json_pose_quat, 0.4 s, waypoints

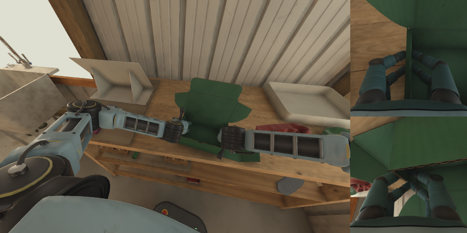R 495 -92 912, 59 -13 -80, 22 98 1, 0, tips 18 -7 130, 19 5 129, -19 8 129, -19 -1 128. L 508 144 896, 73 7 -68, 7 -100 -3, 4, tips 19 11 127, 19 -10 127, -19 -10 127, -19 12 128. Base. Head 22 48. Camera 122 29 1398, 62 25 -74, 38 -93 0
{"right": {"position": [0.495, -0.092, 0.912], "rotation": [0.317, 0.106, 0.942, -0.033], "gripper": 0.000, "thumb": [0.018, -0.007, 0.130], "index": [0.019, 0.005, 0.129], "middle": [-0.019, 0.008, 0.129], "ring": [-0.019, -0.001, 0.128]}, "left": {"position": [0.508, 0.144, 0.896], "rotation": [0.029, -0.916, -0.026, -0.400], "gripper": 0.004, "thumb": [0.019, 0.011, 0.127], "index": [0.019, -0.010, 0.127], "middle": [-0.019, -0.010, 0.127], "ring": [-0.019, 0.012, 0.128]}, "base": [0.000, 0.000, 0.000], "head": [0.385, 0.837]}

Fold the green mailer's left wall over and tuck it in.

{"right": {"position": [0.495, -0.091, 0.906], "rotation": [0.314, 0.106, 0.943, -0.034], "thumb": [0.019, 0.017, 0.115], "index": [0.016, -0.027, 0.106], "middle": [-0.019, -0.025, 0.105], "ring": [-0.019, 0.027, 0.106]}, "left": {"position": [0.507, 0.144, 0.886], "rotation": [0.028, -0.917, -0.022, -0.397], "gripper": 0.000, "thumb": [0.019, 0.002, 0.123], "index": [0.019, 0.008, 0.118], "middle": [-0.019, 0.005, 0.119], "ring": [-0.019, -0.009, 0.117]}, "head": [0.383, 0.837]}
